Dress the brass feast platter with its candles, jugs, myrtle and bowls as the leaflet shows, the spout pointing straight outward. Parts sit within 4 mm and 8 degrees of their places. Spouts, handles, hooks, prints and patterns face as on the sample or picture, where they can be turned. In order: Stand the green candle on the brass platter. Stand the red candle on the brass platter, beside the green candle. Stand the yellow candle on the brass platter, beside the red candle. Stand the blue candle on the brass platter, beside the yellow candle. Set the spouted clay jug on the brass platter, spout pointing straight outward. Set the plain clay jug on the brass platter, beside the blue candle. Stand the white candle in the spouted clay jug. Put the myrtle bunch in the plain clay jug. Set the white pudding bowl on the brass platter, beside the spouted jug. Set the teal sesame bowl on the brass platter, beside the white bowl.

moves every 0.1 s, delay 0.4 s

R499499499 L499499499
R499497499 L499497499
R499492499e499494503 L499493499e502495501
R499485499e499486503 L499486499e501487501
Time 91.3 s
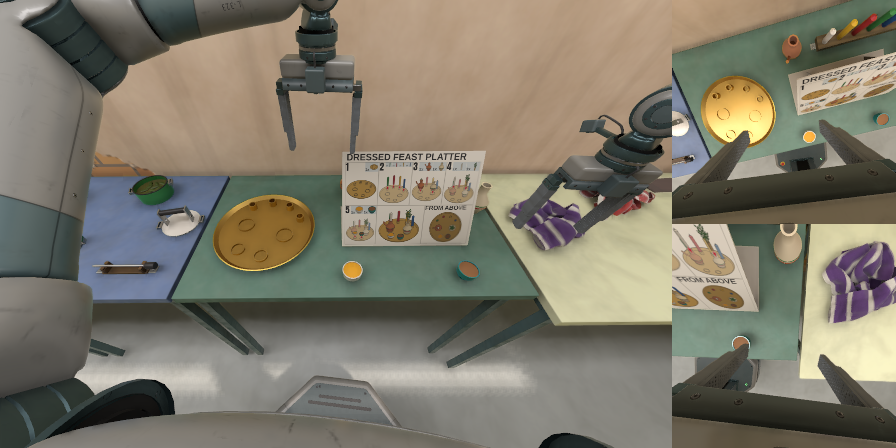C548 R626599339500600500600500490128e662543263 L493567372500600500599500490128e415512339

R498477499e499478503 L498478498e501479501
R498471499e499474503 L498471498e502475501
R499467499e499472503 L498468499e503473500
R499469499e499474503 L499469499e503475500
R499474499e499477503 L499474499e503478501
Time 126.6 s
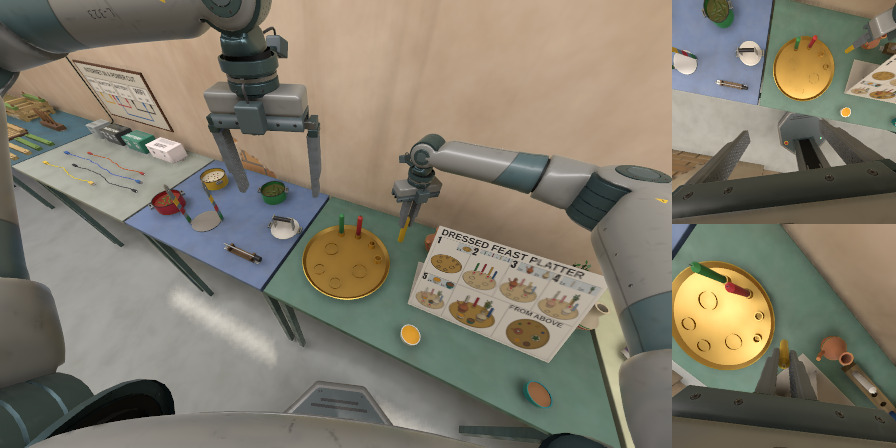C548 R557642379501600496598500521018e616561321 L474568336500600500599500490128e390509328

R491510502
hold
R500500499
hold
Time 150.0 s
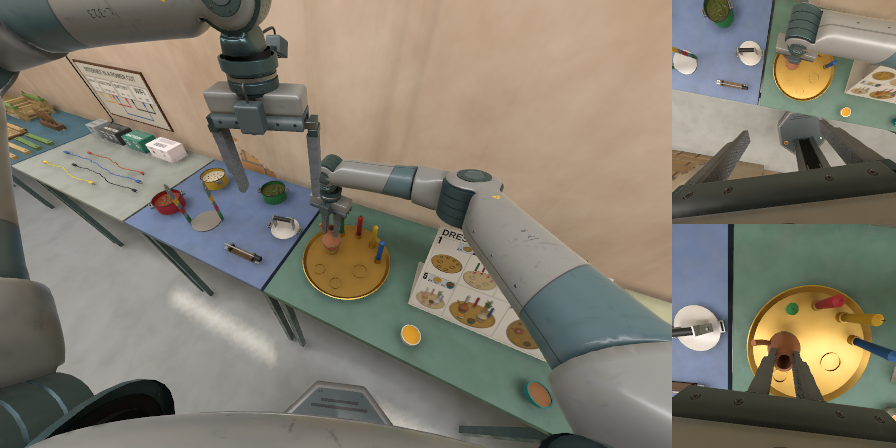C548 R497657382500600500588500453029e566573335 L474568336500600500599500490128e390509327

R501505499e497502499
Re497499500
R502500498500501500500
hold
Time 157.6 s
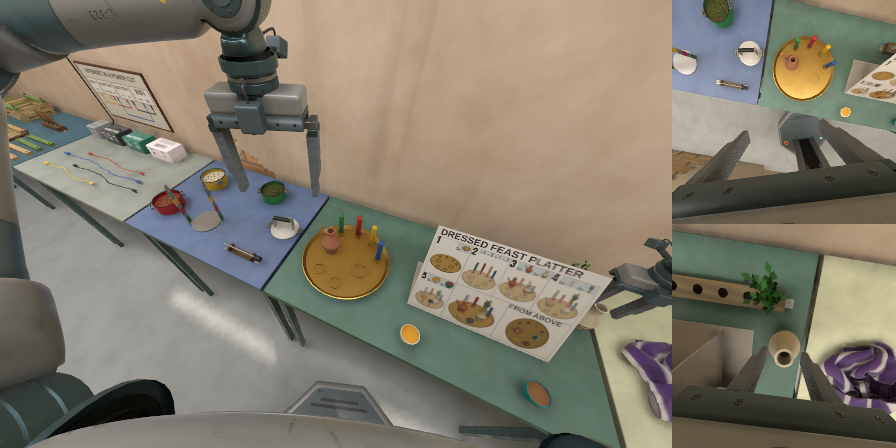C548 R686659313499600500590501457061e667556238 L474568336500600500599500490128e389510328

R499498499500500499460
R499498499500500500460
R499499499500500500490
R499499499500500500490
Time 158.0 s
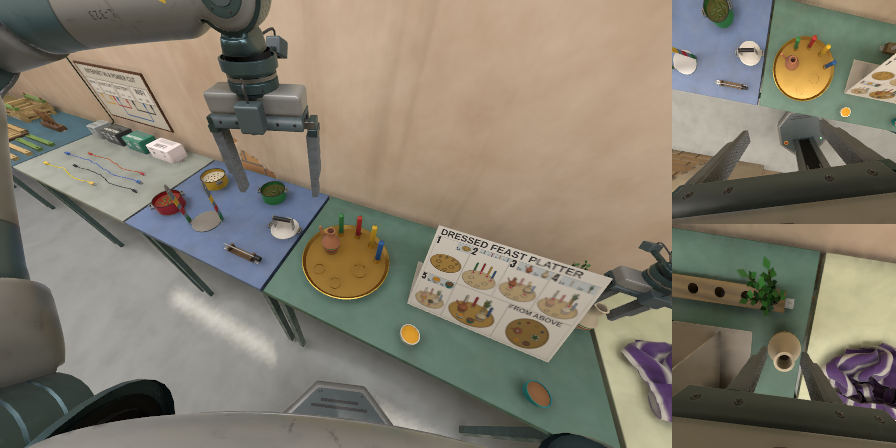C548 R686661313499600500590501457061e667556238 L474568336500600500599500490128e389510328

R499499499500500500490
hold
hold
hold
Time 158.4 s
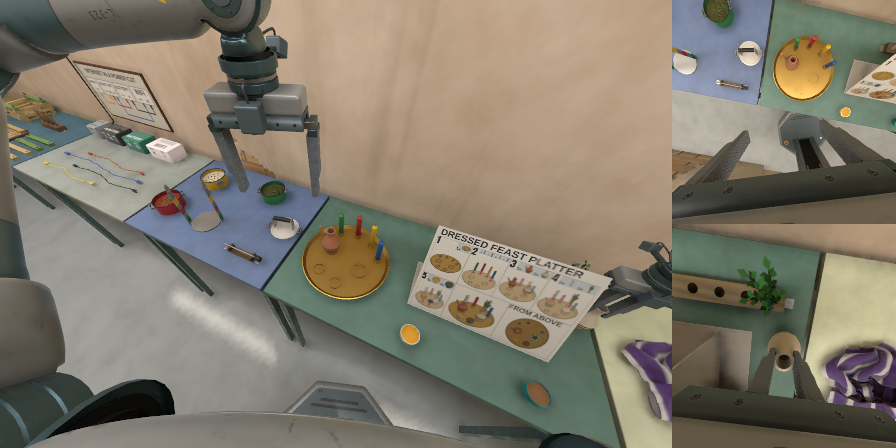C548 R686661313500600500590500457030e667556238 L474568336500600500599500490128e389510328

hold
R499491499
R498483499
R497472497499500500500
R495465494497499501500
R489465485492497503500
R484469478488495506500
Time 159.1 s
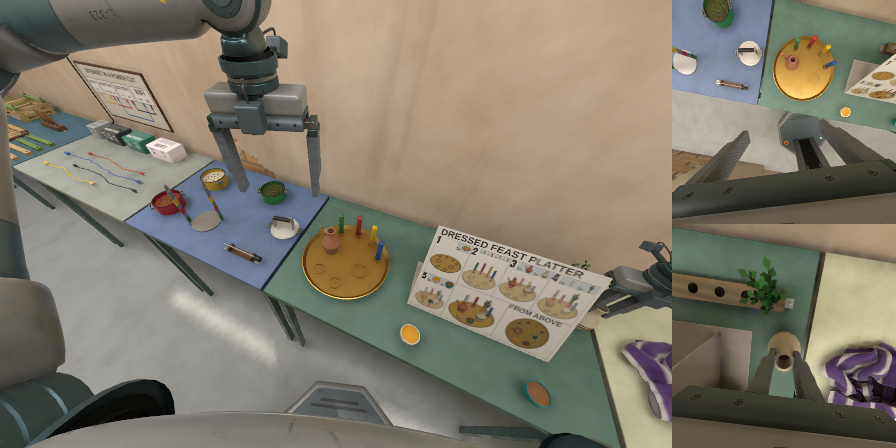C548 R686660313500600500590500457030e667556238 L474568336500600500599500490128e389510328

R478474472484493507500
R475477470481492508500
R470479470480492507500
R465480470479492507500
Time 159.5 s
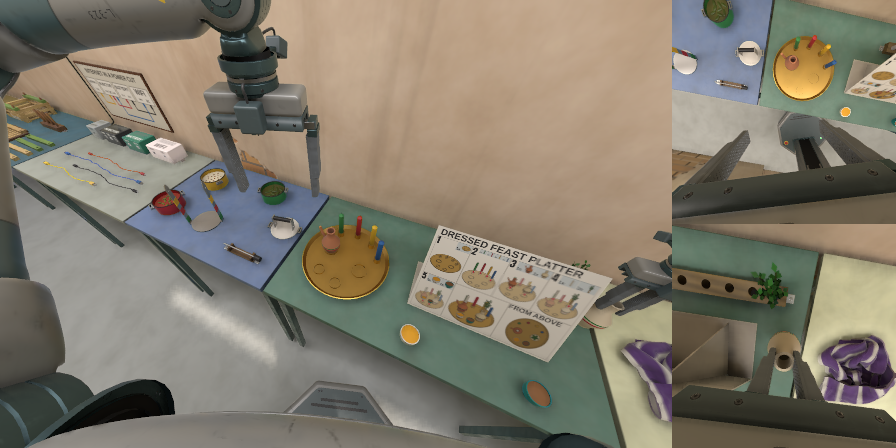C548 R684649310498600494591500459030e667554235 L473568336500600500599500490128e389510328

R457481473480493506500
R450482477480493506500
R442486485484495505500
R436490495488496504500e497501527
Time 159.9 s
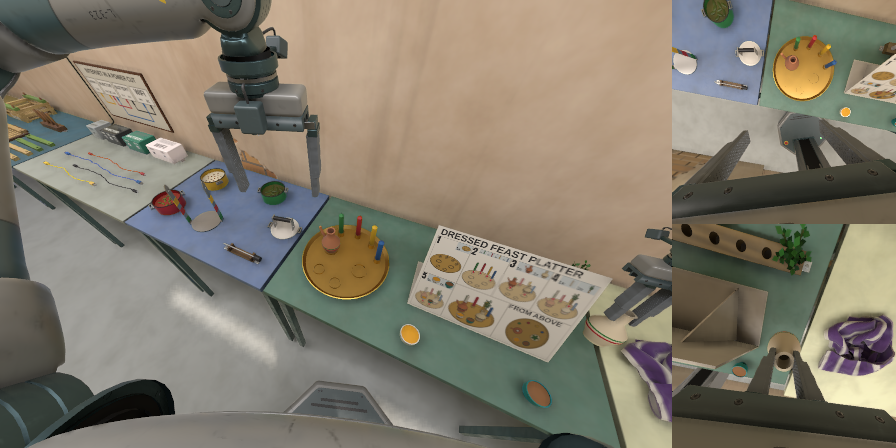C548 R675642299490595471595500468030e667554237 L474568336500600500599500490128e389510328

R434494505493499502500
R433497514
R434500519501502500500
R434502523503503500500
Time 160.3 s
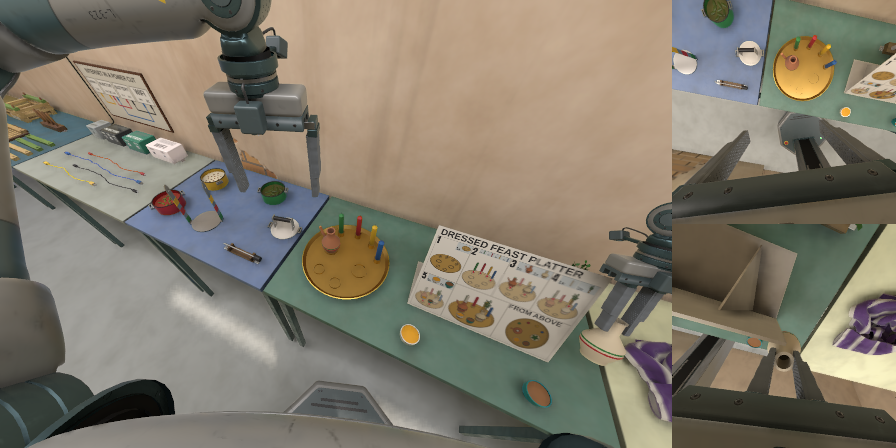C548 R658636293488586451597500475030e666555243 L474568336500600500599500490128e389510328

R435502525504503500500
R436503525505504500500
R436504526505504499500
R436504525505504499500e485504542
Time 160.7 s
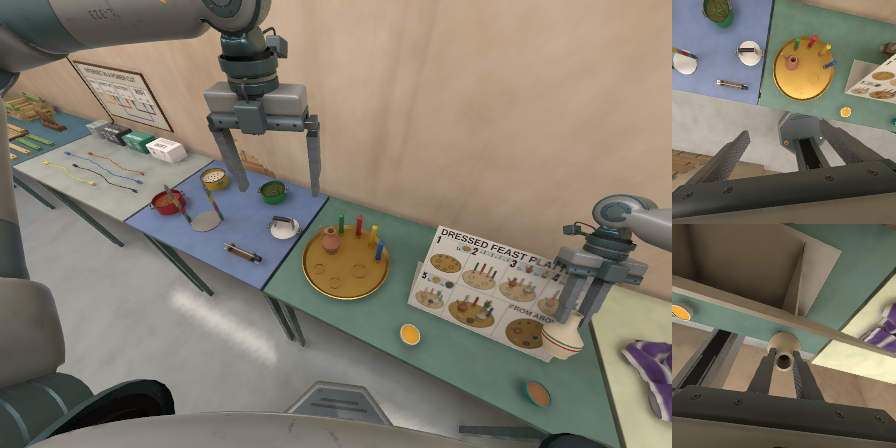C548 R635636298487585448597499475030e665555252 L474568336500600500599500490128e389510328

R436504525505503499500
R436503525504503499500
R436503524504503499500
R436504524504503499500
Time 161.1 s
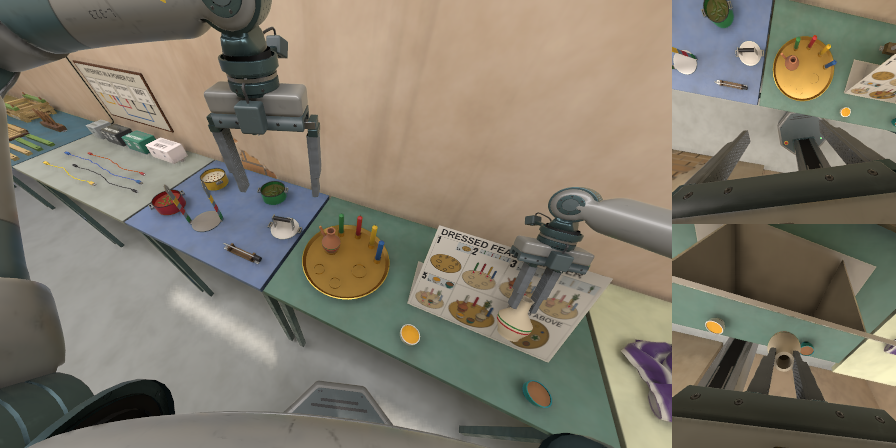C548 R613638307486588454596499471030e662558263 L474568336500600500599500490128e390510328

R437505524505503499500
R437505525505503499500e468507547
R438505526506503499500e465507546
R439506528507503498500e463506545
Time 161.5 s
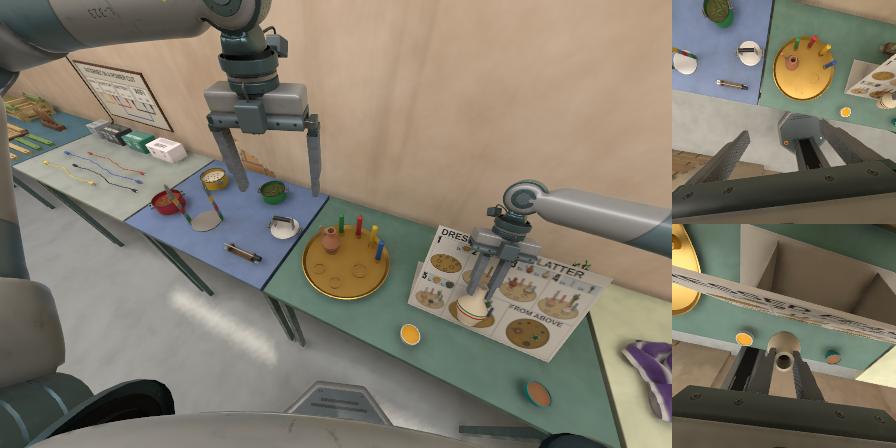C548 R591639316487590459595499467030e655560279 L474567336500600500599500490128e390509328

R440507529509503497500e461507543
R442508532510503497500e456507543
R443509534511503496500e454506541
R444510535511503496500e452504539
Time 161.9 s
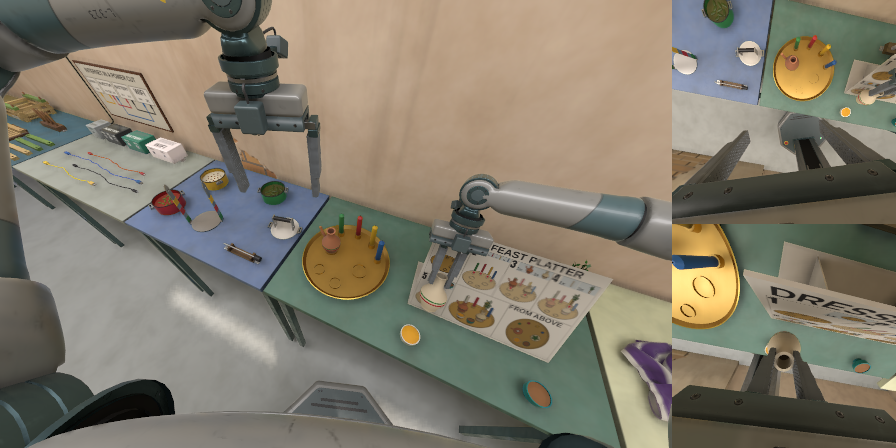C548 R569642326487593465593499464030e645563295 L474568336500600500599500490128e390510328

R446512536512502495500
R447513538513502495500
R450515537514502495500
R455516534513502495500
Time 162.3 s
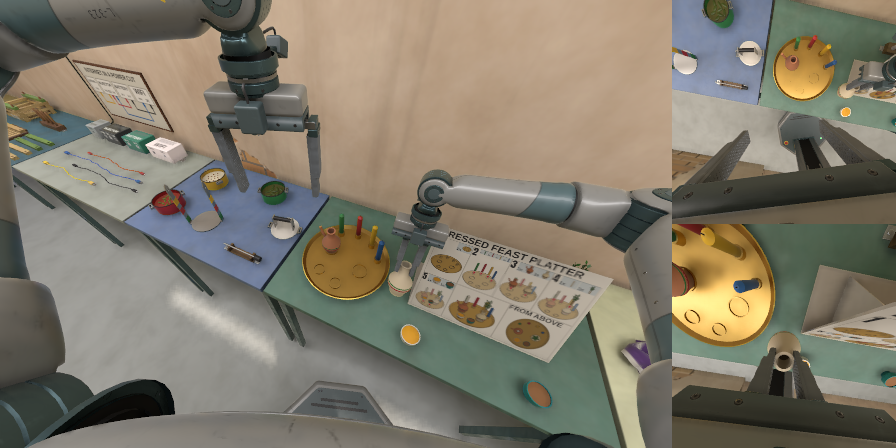C548 R548646337491597477592499461030e630565311 L474568336500600500599500490128e390509328

R467515526510502496500
R480513517507501498500
R492508508504501499500
hold
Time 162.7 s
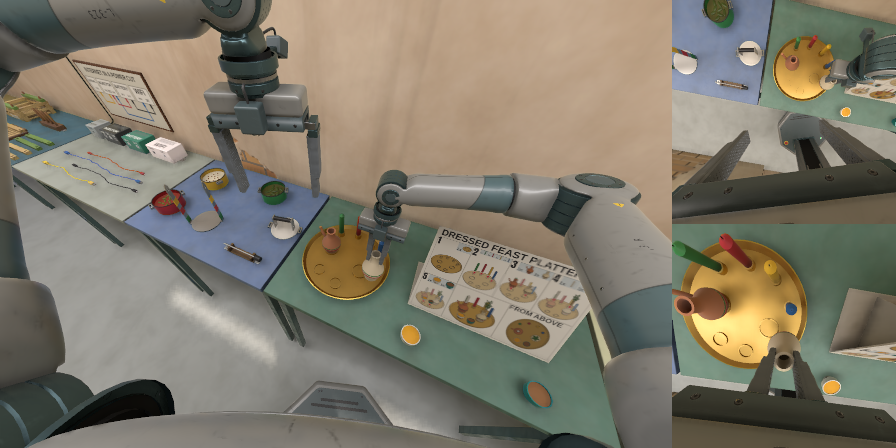C548 R529651351497600492591499458030e611567323 L474568336500600500599500490128e390509327

hold
R501499499
hold
hold
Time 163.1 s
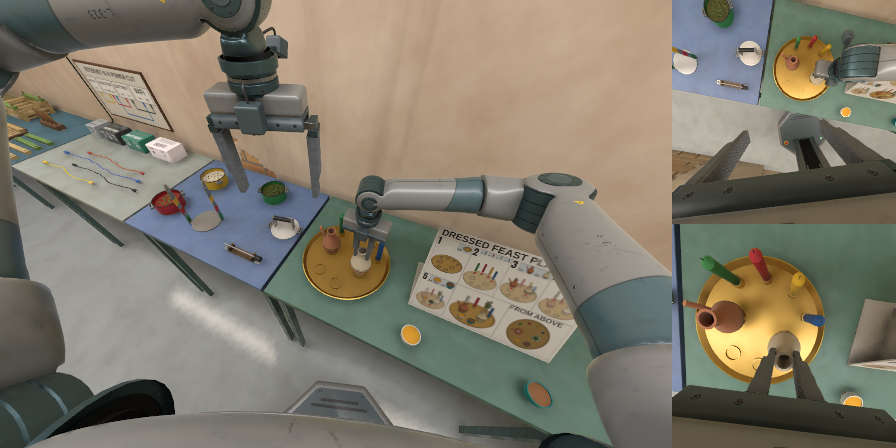C548 R522656357500600500590500457030e601570328 L474568336500600500599500490128e390509327

hold
R501499498
R502499498
hold
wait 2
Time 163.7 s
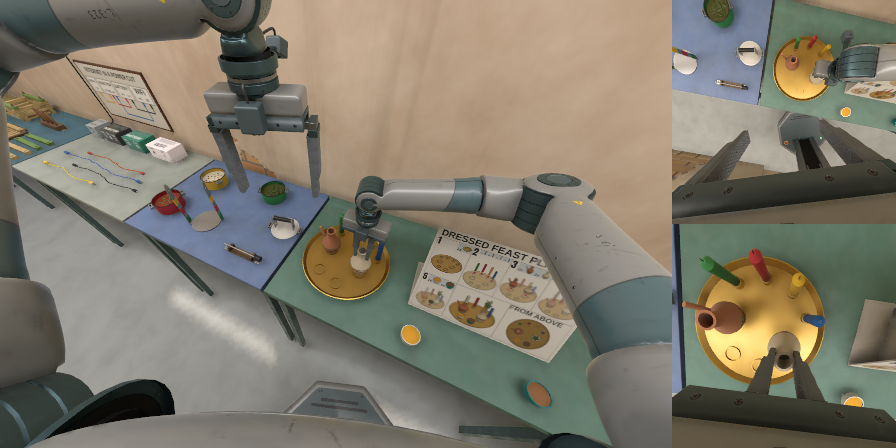C548 R522656357500600500590500457030e600570328 L474568336500600500599500490128e390509327

R501503499
R501508499
R501511499
R500511499e497505500
R500507499
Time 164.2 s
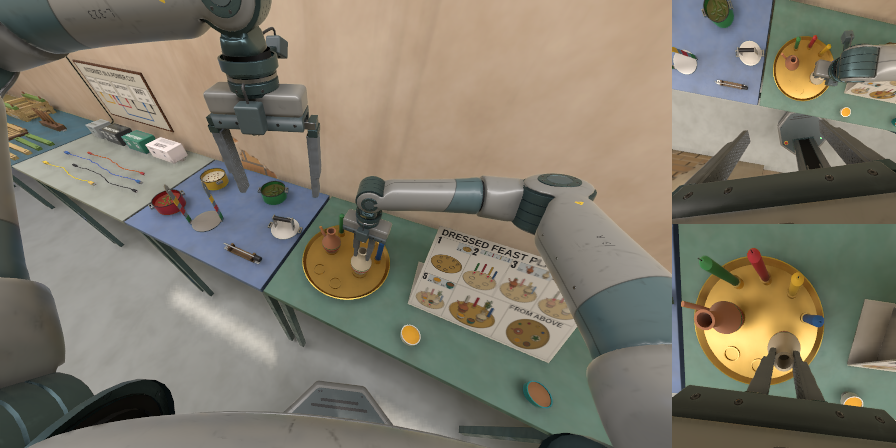C548 R522656357500600500590500457030e600570328 L474568336500600500599500490128e390509327

hold
R501500499
hold
hold
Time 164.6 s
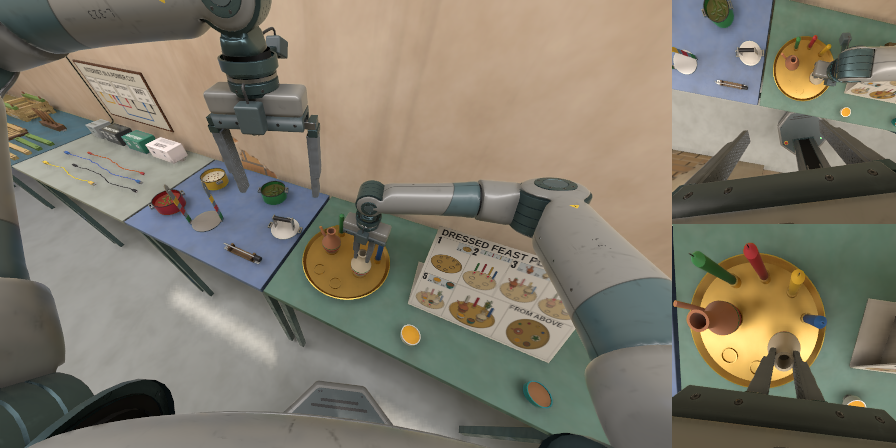C548 R523660357500600500590500457030e600572327 L474568336500600500599500490128e390509327

R501501499500500500519
hold
hold
hold
R500494499
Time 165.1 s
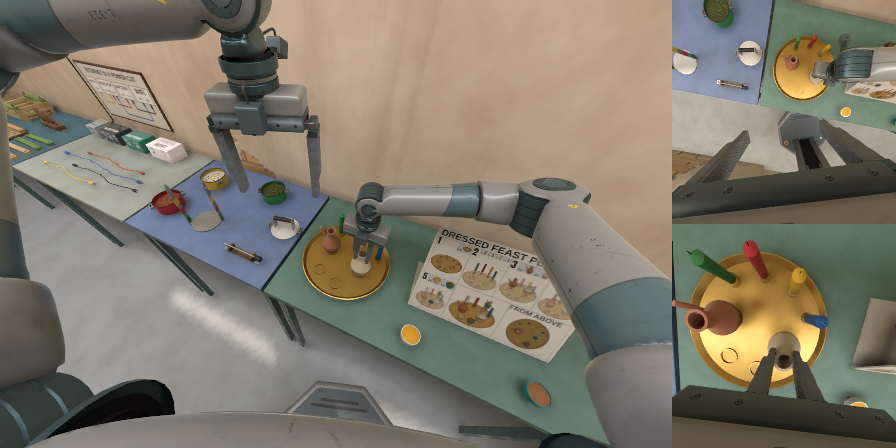C548 R523661357500600500590500457030e600572328 L474568336500600500599500490128e390510328

R500487499
R500477499
R501469499
R508467502
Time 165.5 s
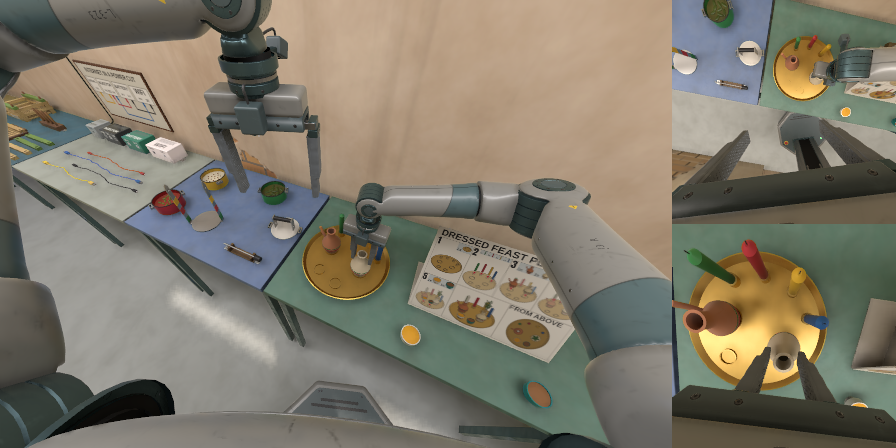C548 R523661357500600500590500457049e600573327 L474568336500600500599500490128e390510328

R520472506500499499500
R535479513501498499500e524483492
R550485518502497499500e531486487
R560489522502497499490e538486482
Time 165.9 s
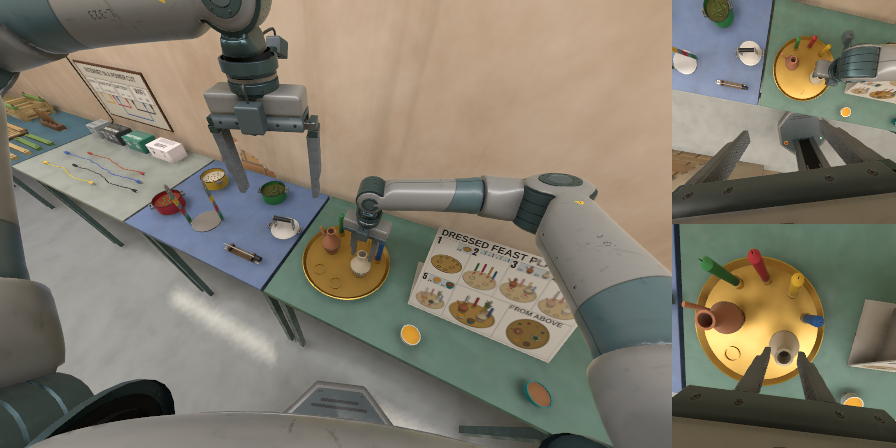C548 R523654357500600500590500457049e601569328 L474568336500600500599500490128e390510328

R564491523502497499500
R565492522502497499500
R564492521502497499500
R565493518
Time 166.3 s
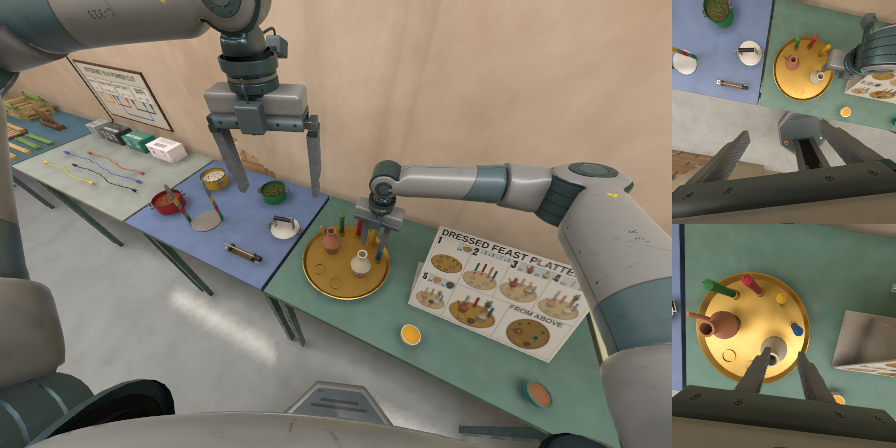C548 R533646361501600502591500459049e609563325 L474568336500600500599500490128e390509328

R566495514e531495476
R568498507e531496474
R568502501500501500500e531498472
R568505495499502500500e530500471
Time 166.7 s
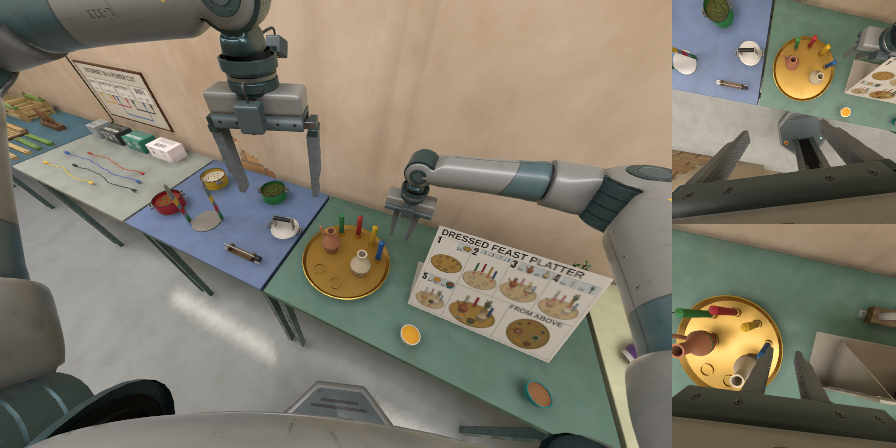C548 R556643370501600504593500462039e622559317 L474568336500600500599500490128e390509328

R567506492499503500500e528500471
R566506491499503500500
R566506490498503500500
R565508491498503500500
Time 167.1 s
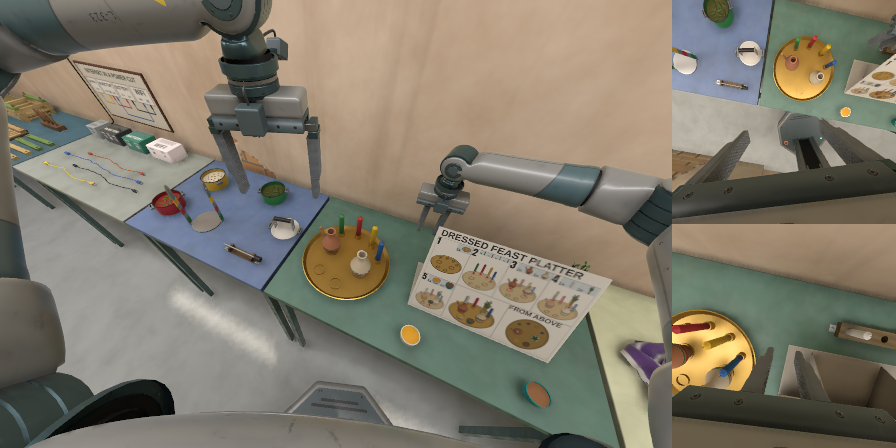C548 R580643373501600504593500463039e634558308 L474568336500600500599500490128e390510328

R563510492498503500500
R552511494
R536512496499501500500
R519510498e500503499
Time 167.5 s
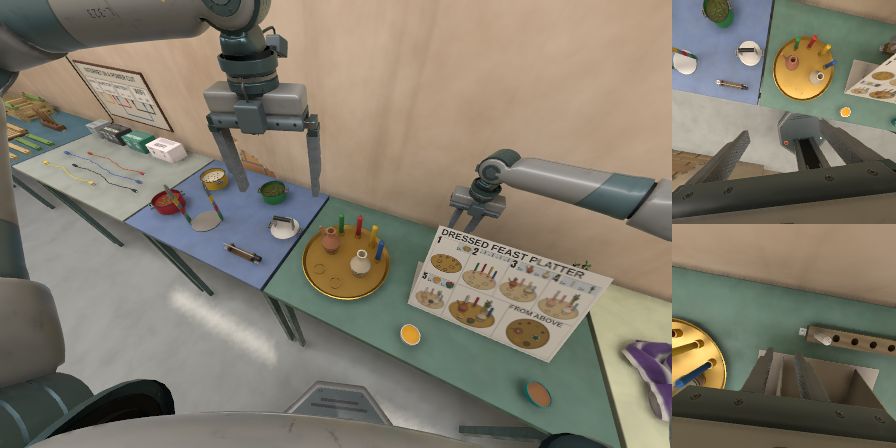C548 R604645371501600502591500459039e644558297 L474567336500600500599500490128e390509328

R508505499
hold
hold
hold
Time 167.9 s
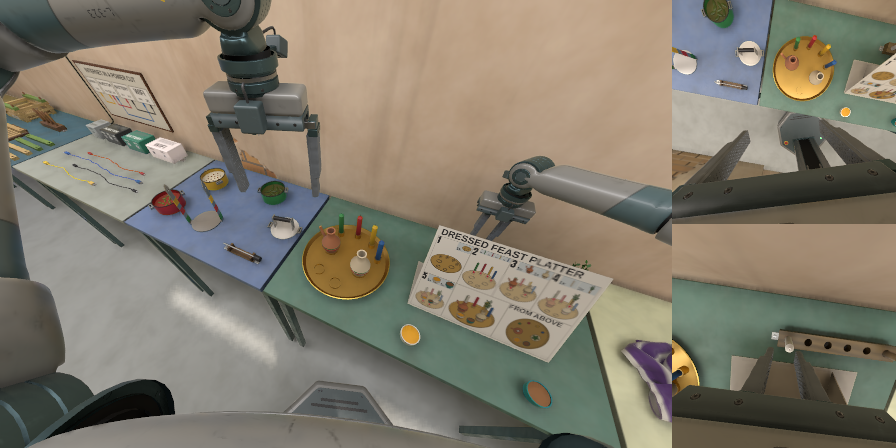C548 R623649369500600500590500457039e649560290 L474567336500600500599500490128e389509328

hold
hold
R498498499
hold
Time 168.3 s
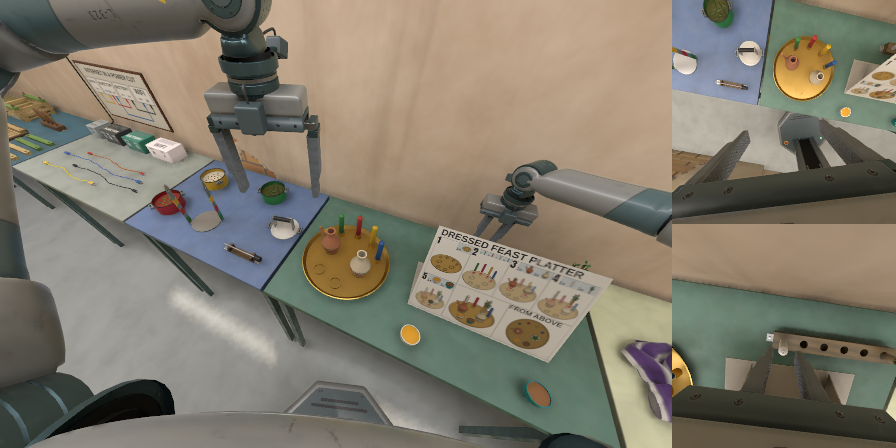C548 R625651369500600500590500457039e649560290 L474568336500600500599500490128e390510328

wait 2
R498506499
R498514499
R498526499
R499532500
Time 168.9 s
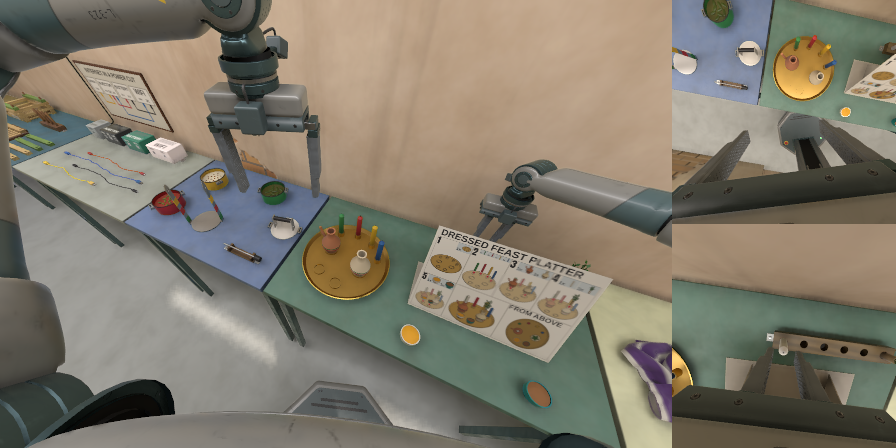C548 R625651369500600500590500457039e649560290 L474568336500600500599500490128e390510328

R499531499
R499523499
R499513499
hold
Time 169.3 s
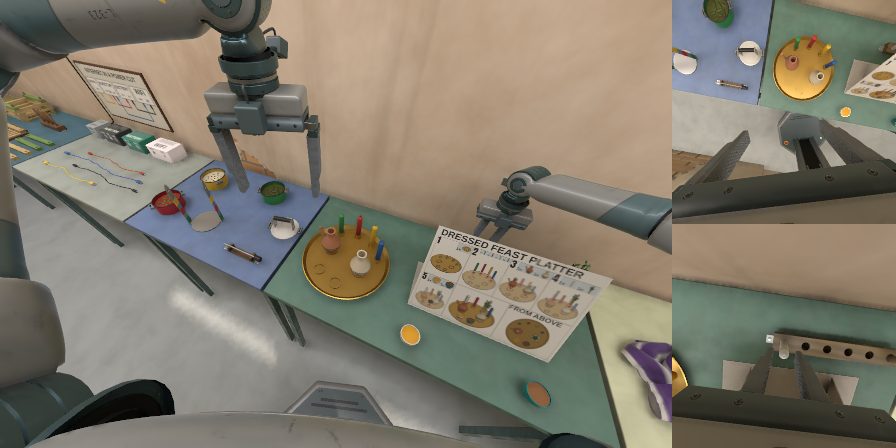C548 R625657369500600500590500457039e648562290 L474568336500600500599500490128e390510328

hold
R499498499500500500461
hold
hold
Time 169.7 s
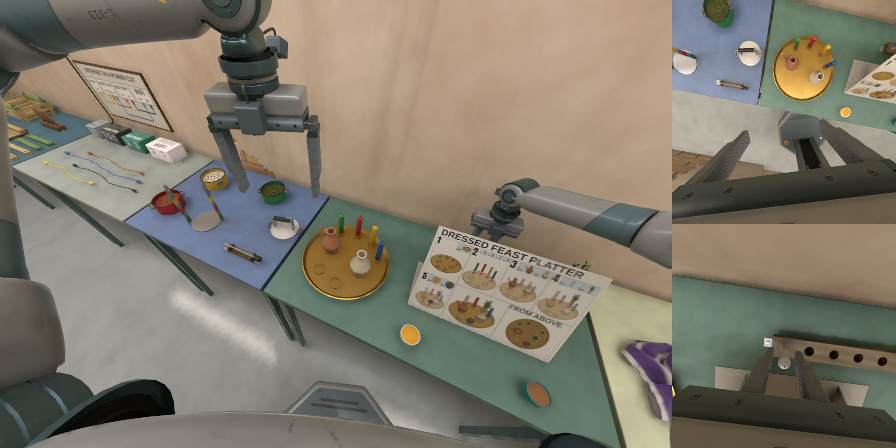C548 R625666369500600500590500457039e646567292 L474568336500600500599500490128e390510328

hold
hold
hold
R499491499
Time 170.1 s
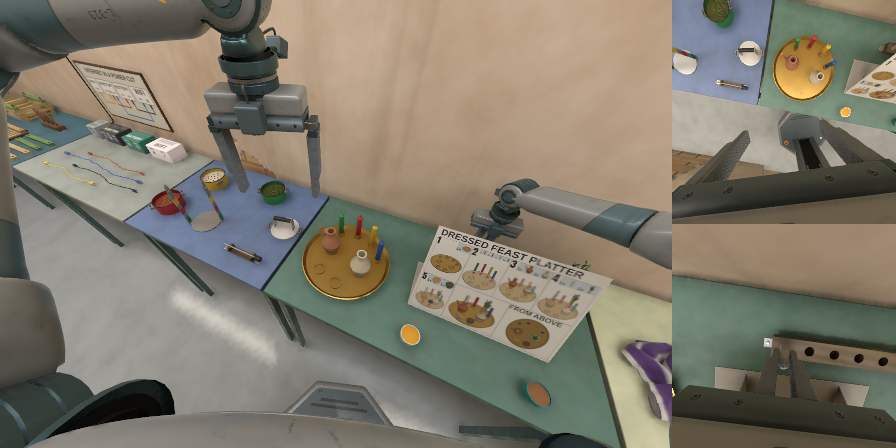C548 R625666369500600500590500457018e646568292 L474568336500600500599500490128e390510328

R499482499e501490501
R499470500
R497463499
R489465500
R476471500
R458477503
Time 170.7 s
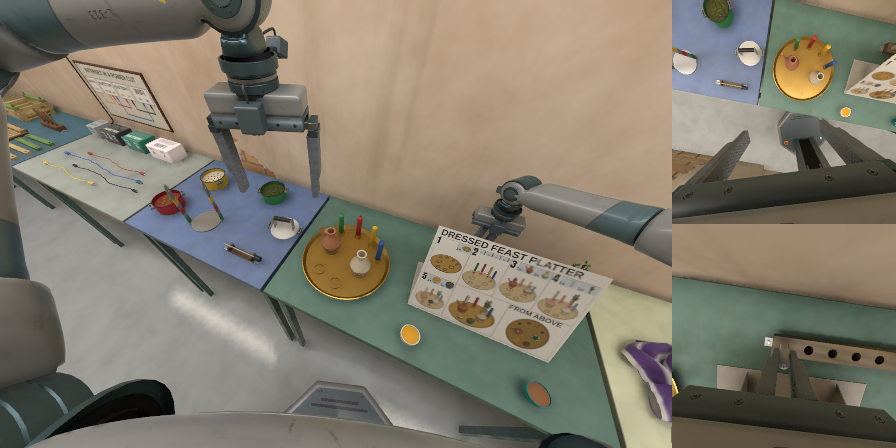C548 R625662369500600500590500457018e647566291 L474568336500600500599500490128e390510328

R444481505e483493524
R435483506e479493528
R432484506e475495531
R432485505e474497530
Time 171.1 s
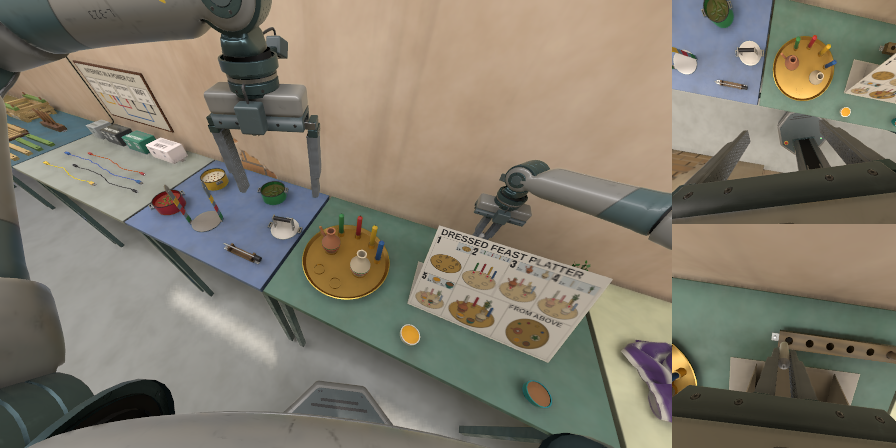C548 R620651369500600500590500457018e648561291 L474568336500600500599500490128e390510328

R432485505e471497531
R432485505e468497532
R432485506e464498533
R432485506500500501500e462496533
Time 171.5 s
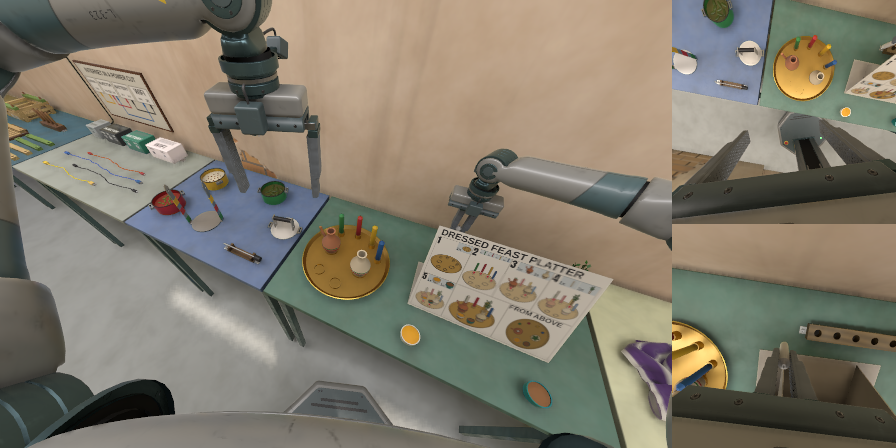C548 R598645372501600500590499457018e642558299 L474568336500600500599500490128e390510328

R432486505
R432487504499500501500
R432487504
R432488504
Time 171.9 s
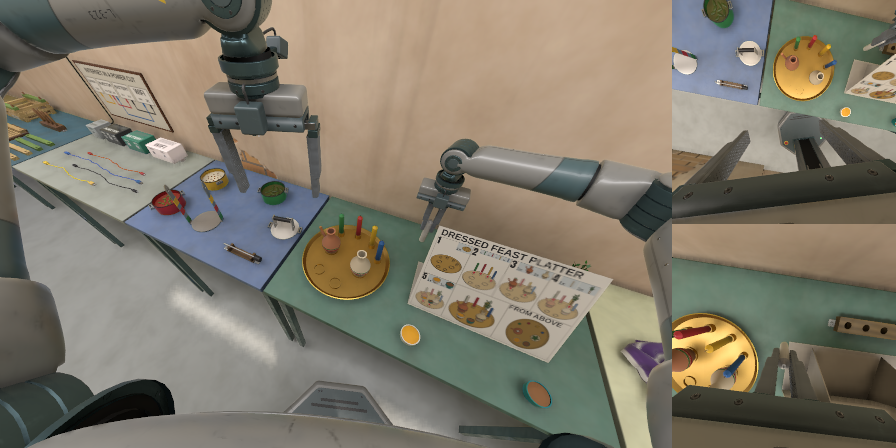C548 R573640374500600500590500457018e631557311 L474568336500600500599500490128e390510328

R431490504e448497527
R431491505500500501500e444497526
R431492506e441498524
R432493506e440500521
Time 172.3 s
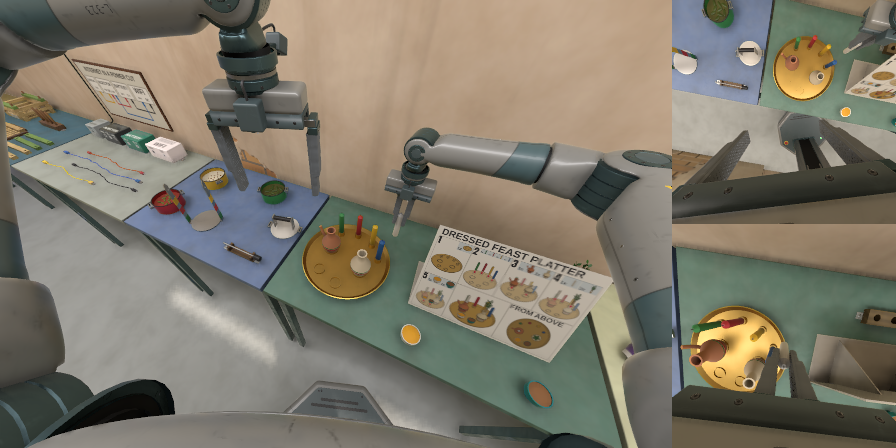C548 R549635376500600499590500457018e617555322 L474567336500600500599500490128e390509327

R433494506501500500500
R435497507502500500500
R440500507
R454505505502500500500
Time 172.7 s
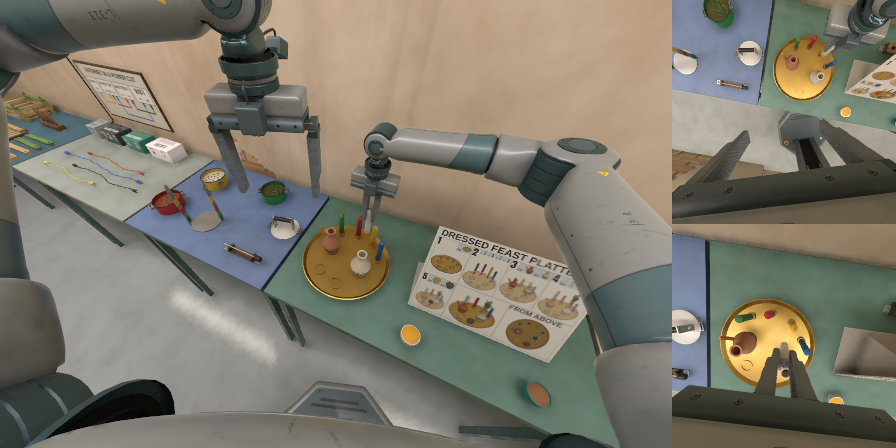C548 R525633378499600498590500457018e598555331 L474568336500600500599500490128e390509328

R470507503
R486506501
hold
hold
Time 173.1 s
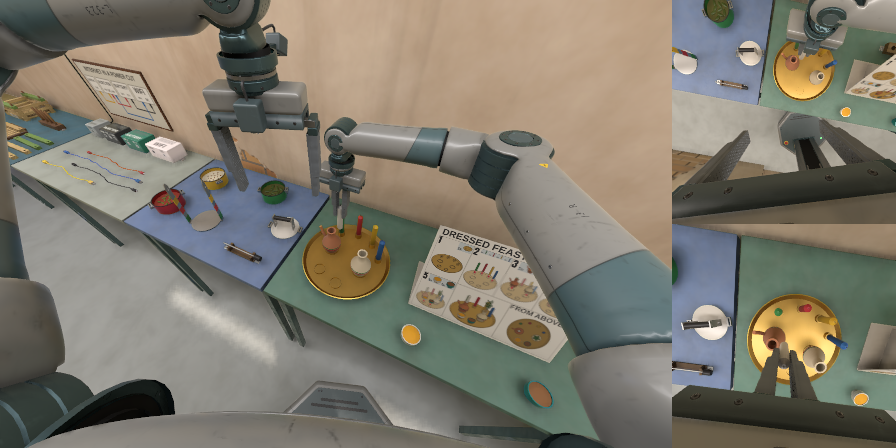C548 R502632381500600499590500457018e576554336 L474567336500600500599500490128e391509327

hold
hold
hold
hold
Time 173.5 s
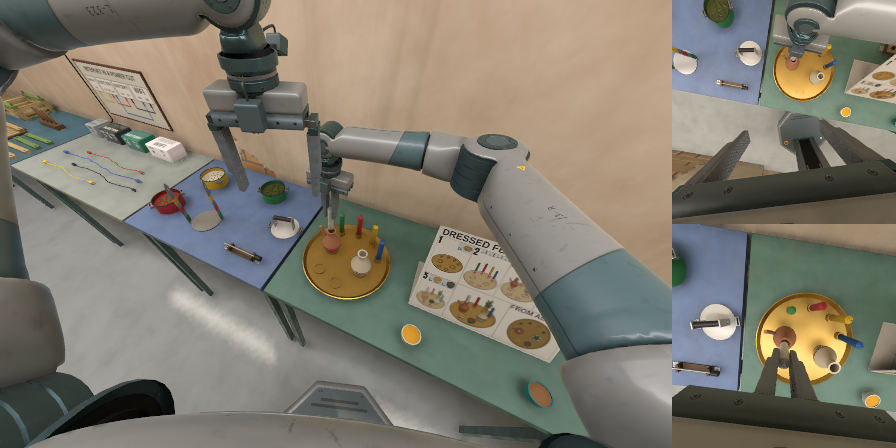C548 R496634382500600500590500457018e569556337 L474567336500600500599500490128e391509327

R502499498
R503499498
hold
hold
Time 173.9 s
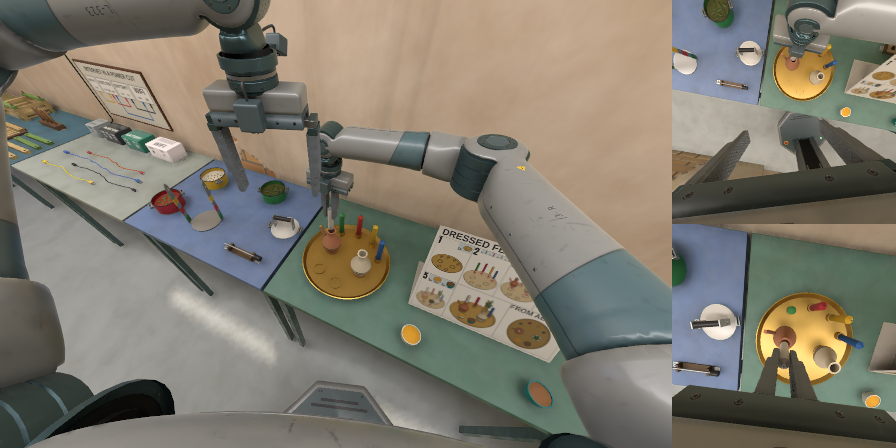C548 R496634382500600500590500457018e569556337 L474567336500600500599500490128e390509327

hold
R501504499
R501510499
R501518498e495509500
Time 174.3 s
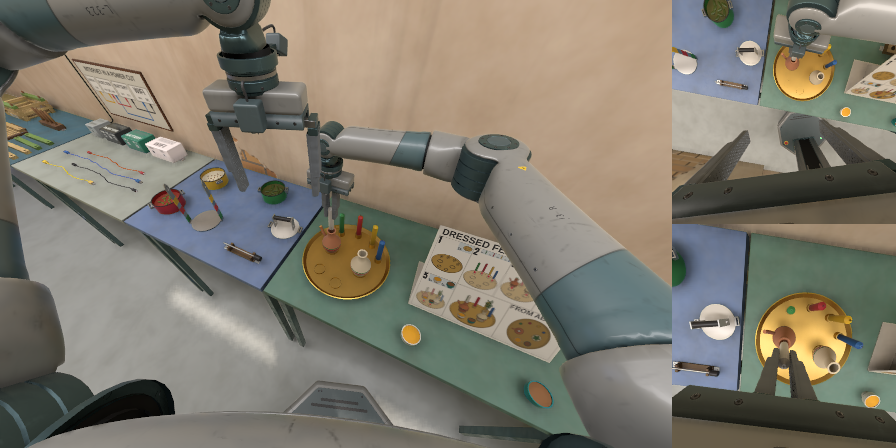C548 R497634382500600500590500457018e569556337 L474567336500600500599500490128e390509327

R501521498
R501520499
R501517499
R501510499
hold
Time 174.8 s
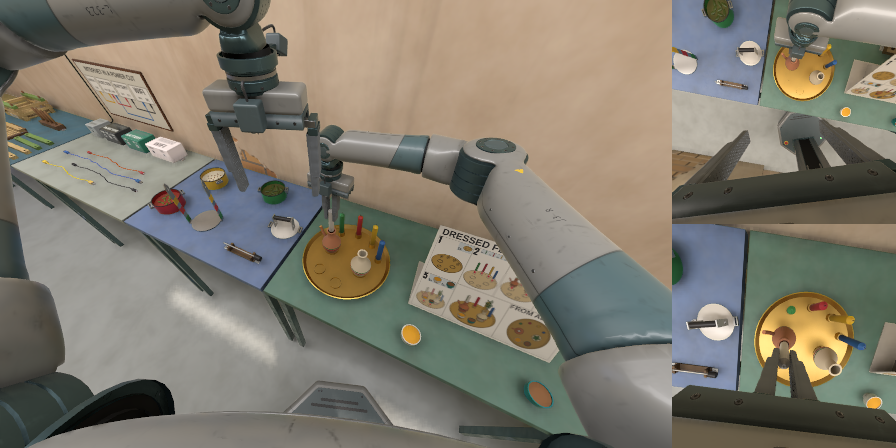C548 R497637382500600500590500457018e569558337 L474567336500600500599500490128e390509327

hold
R501500498500500499517
hold
R501500499
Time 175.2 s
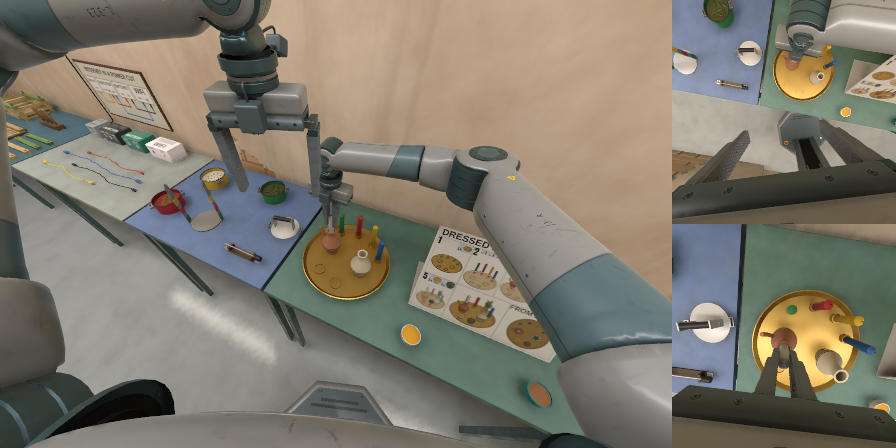C548 R497644382500600500590500457018e568562337 L474567336500600500599500490128e390509327

hold
R501497499
R501491498
R501483499
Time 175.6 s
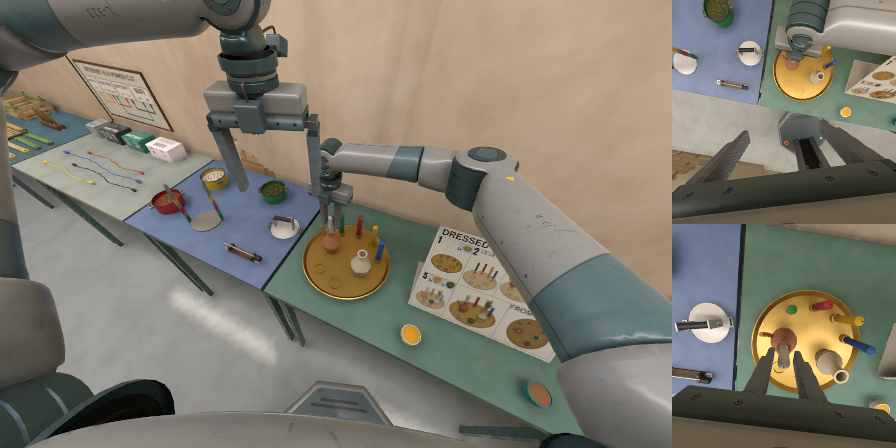C548 R497645382500600500590500457035e567562337 L474567336500600500599500490128e390509327

R501471499
R502462499
R509462498
R519468497e518481499
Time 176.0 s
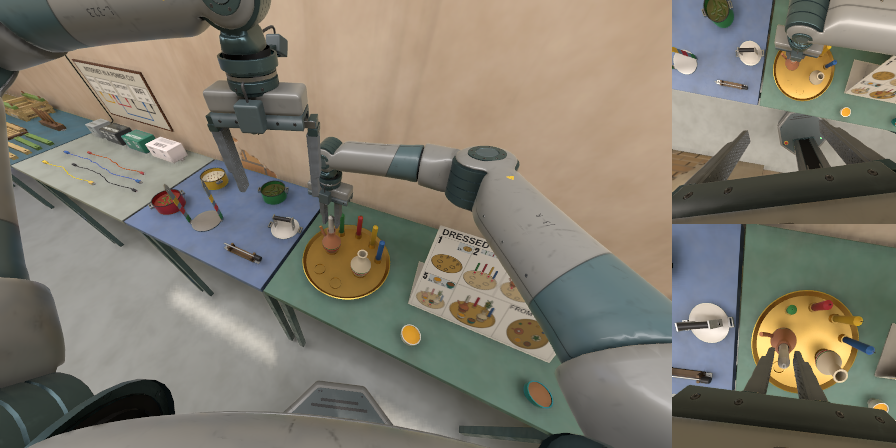C548 R497643382501600500590499457035e567562337 L474567336500600500599500490128e390509327

R537478496500499500500e534486496
R552483495501499500508e547488493
R562488493501499500500e556493489
R566491492501499500500e558493486
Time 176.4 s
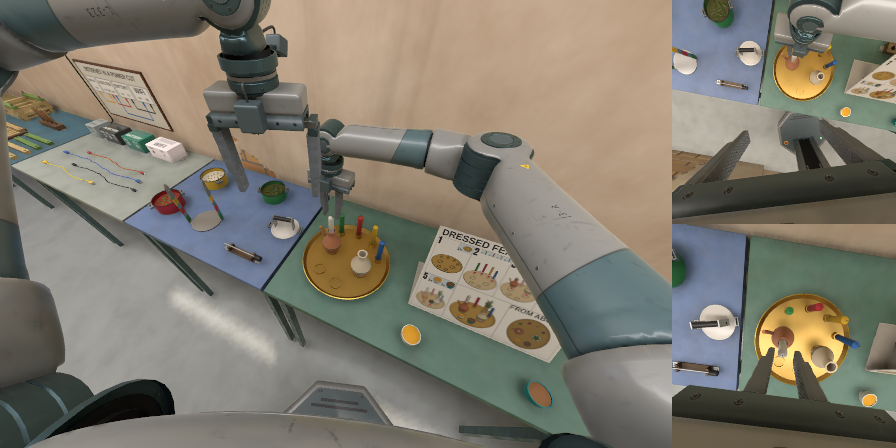C548 R498631382501600500590500457035e570555337 L474567336500600500599500490128e391509327

R566493491501498499500
R566495491502498499500
R566497489502498498500
R567499488502498498500
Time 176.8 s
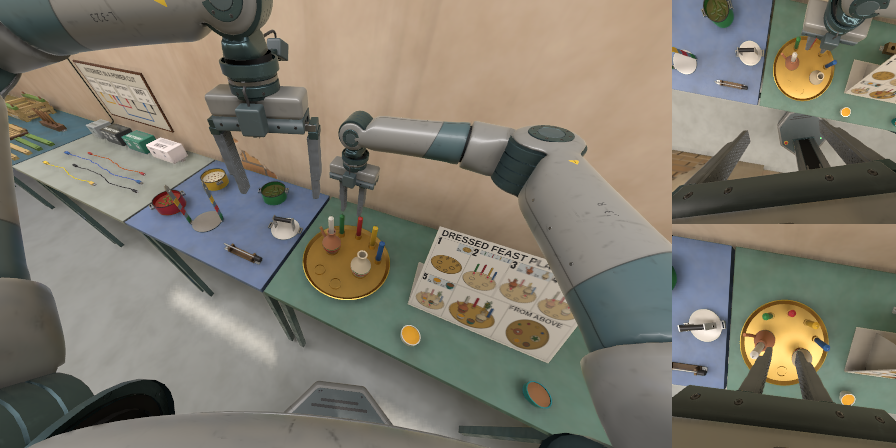C548 R516627380500600502591500458043e585551335 L474568335500600500599500490128e390510328

R566500487502497498500e552498471
R566500486503497499500e551497468
R565500484503497499500
R564501483503497498500
